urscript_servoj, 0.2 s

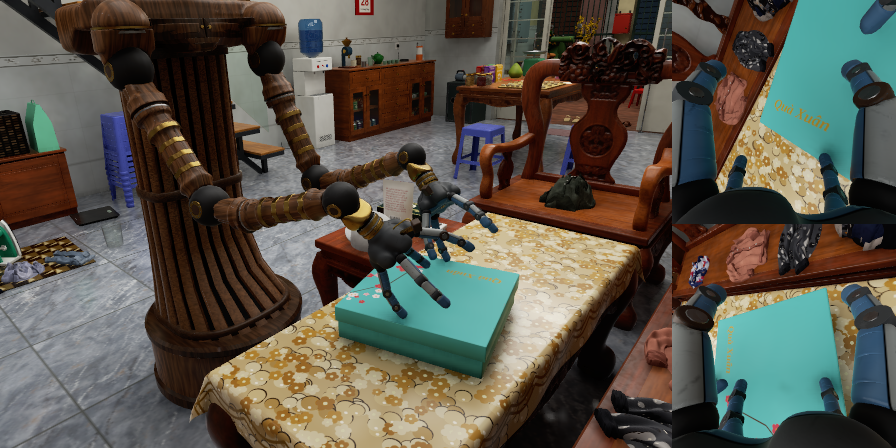R joints -2 35 -11 71 27 -64 145, 933 -10 184, 57 45 -69, -45 -52 -72, 195, tips 0 -110 179, 109 0 179, 0 106 180, -110 0 179. L joints 6 21 -5 94 11 -69 71, 873 232 184, 71 -14 -69, -27 -96 -9, 195, tips 0 110 179, 110 0 179, 0 -110 179, -105 0 181. Torso joints 188. Camera 1457 -853 714, -65 66 -37, 72 69 -4
servoj([-0.0390, 0.6174, -0.1840, 1.2465, 0.4692, -1.1189, 2.5289]) # right
rq_move(0) # right
set_thumb([0.000, -0.110, 0.179]) # right
set_index([0.109, 0.000, 0.179]) # right
set_middle([0.000, 0.106, 0.180]) # right
set_ring([-0.110, 0.000, 0.179]) # right
servoj([0.1130, 0.3659, -0.0817, 1.6423, 0.1977, -1.2065, 1.2367]) # left
rq_move(0) # left
set_thumb([0.000, 0.110, 0.179]) # left
set_index([0.110, 0.000, 0.179]) # left
set_middle([0.000, -0.110, 0.179]) # left
set_ring([-0.105, 0.000, 0.181]) # left
set_torso([0.188])

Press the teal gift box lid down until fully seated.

servoj([-0.0377, 0.6099, -0.1766, 1.2715, 0.4833, -1.1181, 2.5224]) # right
rq_move(1) # right
set_middle([0.000, 0.116, 0.176]) # right
set_ring([-0.109, 0.000, 0.178]) # right
servoj([0.1144, 0.3600, -0.0781, 1.6647, 0.2086, -1.2003, 1.2321]) # left
set_ring([-0.117, 0.001, 0.176]) # left
